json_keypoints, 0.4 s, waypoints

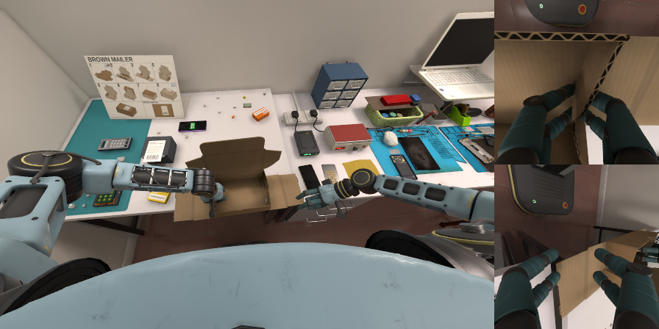R 290 -253 841, -2 65 -76, -4 76 65, 48, tips 18 -32 131, 19 32 131, -19 32 131, -19 -32 131. L 353 106 821, 15 0 -99, -6 100 -1, 0, tips 18 5 131, 19 -8 131, -19 -5 130, -19 9 131. Base. Camera 117 -7 1485, 50 -4 -87, -8 -100 0
{"right": {"points": [293.1, -330.8, 932.7, 291.8, -278.8, 819.3, 289.0, -227.3, 863.3], "thumb": [18.4, -32.0, 130.7], "index": [18.6, 32.0, 131.2], "middle": [-18.6, 32.1, 130.9], "ring": [-18.6, -32.1, 130.7]}, "left": {"points": [335.2, 105.5, 939.5, 352.2, 115.8, 820.8, 353.4, 95.9, 820.9], "thumb": [18.1, 5.5, 130.9], "index": [18.6, -8.1, 131.0], "middle": [-18.6, -5.5, 130.0], "ring": [-18.6, 8.8, 131.0]}, "base": [0.0, 0.0, 0.000]}

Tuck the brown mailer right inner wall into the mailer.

{"right": {"points": [289.6, -307.5, 911.1, 287.2, -253.4, 798.7, 284.4, -202.4, 844.0], "thumb": [18.4, -32.2, 130.8], "index": [18.6, 32.3, 131.2], "middle": [-18.6, 33.0, 130.8], "ring": [-18.6, -32.5, 130.7]}, "left": {"points": [334.2, 105.5, 931.8, 351.6, 116.6, 813.2, 352.9, 96.6, 813.2], "thumb": [18.7, -5.7, 126.1], "index": [18.6, 9.0, 123.1], "middle": [-18.6, 8.4, 123.0], "ring": [-18.6, -7.7, 123.2]}}
